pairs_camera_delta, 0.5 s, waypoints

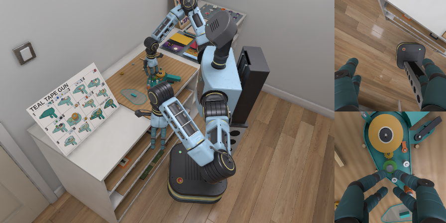R -106 -246 1532, -6 66 75, 62 61 -49, 10, tips 19 -13 131, 19 13 131, -19 13 131, -19 -12 131. L -34 87 947, -5 66 75, 4 -75 66, 112, tips 19 66 131, 19 -66 131, -19 -66 131, -19 66 131. Base. Camera 1064, 6 -66 -75

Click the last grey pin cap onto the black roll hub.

R: position x=+1 y=-9 z=-10 grip=+1 thumb thumb_x=+0 thumb_y=-1 thumb_z=+0 index index_x=+0 index_y=+0 index_z=+0 middle middle_x=+0 middle_y=+0 middle_z=+0 ring ring_x=+0 ring_y=+0 ring_z=+0 | L: position x=+0 y=+0 z=+0 | base forward=+0 left=+0 turn_left=+0.0
